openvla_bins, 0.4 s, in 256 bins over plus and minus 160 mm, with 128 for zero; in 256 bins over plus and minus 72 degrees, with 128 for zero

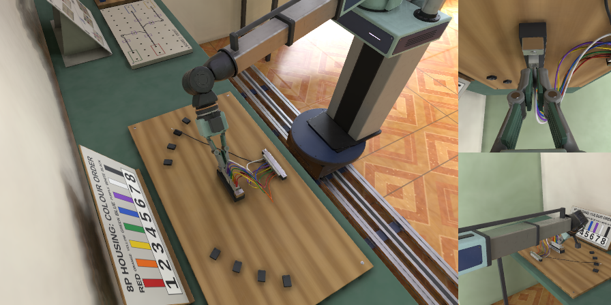R -15 24 845, 29 92 24, 88 -36 31, 5. Camera 747, 1 -62 -78

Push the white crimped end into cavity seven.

128 127 127 128 128 128 0
